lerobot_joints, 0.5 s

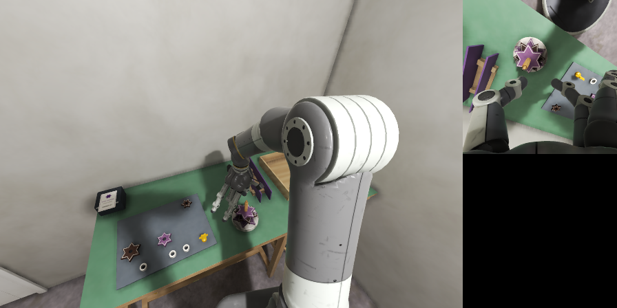R joints 8 15 14 119 -19 55 -135, 508 38 210, 1 0 -100, -64 77 0, 46, tips 0 -36 176, 30 122 160, 0 33 178, -30 124 157. Torso joints 774. Base. Camera 24 144 854, 77 -11 -63, -15 -99 0
{"j1.pos": 8.2, "j2.pos": 14.7, "j3.pos": 14.5, "j4.pos": 118.7, "j5.pos": -19.4, "j6.pos": 54.6, "j7.pos": -134.9, "grip.pos": 30, "thumb_x.pos": 0.0, "thumb_y.pos": -36.4, "thumb_z.pos": 175.5, "index_x.pos": 30.3, "index_y.pos": 121.6, "index_z.pos": 159.8, "middle_x.pos": 0.0, "middle_y.pos": 32.9, "middle_z.pos": 178.1, "ring_x.pos": -30.3, "ring_y.pos": 124.3, "ring_z.pos": 156.9, "t1.pos": 774.0, "forward.pos": 0.0, "left.pos": 0.0, "turn_left.pos": 0.0}

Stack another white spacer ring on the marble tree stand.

{"j1.pos": -3.1, "j2.pos": 17.8, "j3.pos": 17.7, "j4.pos": 123.0, "j5.pos": -20.5, "j6.pos": 46.7, "j7.pos": -115.4, "grip.pos": 15, "thumb_x.pos": 0.0, "thumb_y.pos": -28.1, "thumb_z.pos": 174.5, "index_x.pos": 30.3, "index_y.pos": 123.1, "index_z.pos": 158.2, "middle_x.pos": 0.0, "middle_y.pos": 22.5, "middle_z.pos": 176.1, "ring_x.pos": -30.3, "ring_y.pos": 121.8, "ring_z.pos": 159.5, "t1.pos": 774.0, "forward.pos": 0.2, "left.pos": 0.0, "turn_left.pos": 0.0}
